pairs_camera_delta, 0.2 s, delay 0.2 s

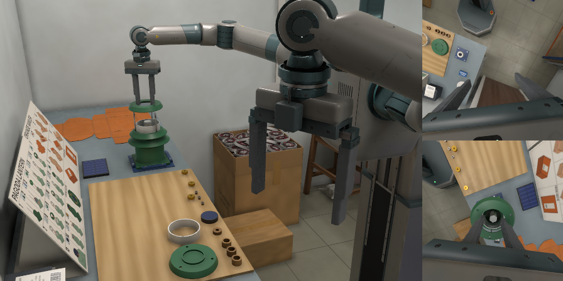R -259 -150 1719, 2 93 37, -98 -5 19, 48. L 128 87 659, 2 93 38, 75 24 -62, 128. Base. Camera 770, -2 -93 -38

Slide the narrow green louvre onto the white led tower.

R: position x=-2 y=+13 z=+32 rotation rx=+0.6 ry=-0.1 rz=+0.2 grip=+6 | L: position x=+0 y=+0 z=+0 rotation rx=+0.1 ry=+0.0 rz=+0.0 | base forward=+0 left=+0 turn_left=+0.0
